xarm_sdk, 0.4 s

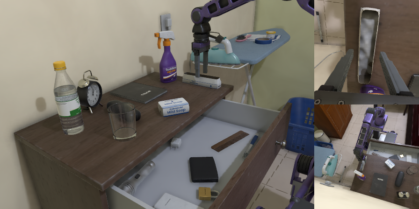R 23 -637 917, -1 0 -100, 100 9 -1, 55. Camera 929 12 1271, -63 -66 -41, -70 71 -6
arm.set_servo_cartesian([23.0, -637.1, 916.5, -179.5, -0.3, 95.3])
arm.set_gripper_position(585)

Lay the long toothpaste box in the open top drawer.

arm.set_servo_cartesian([23.8, -636.1, 884.1, -179.5, -0.3, 95.2])
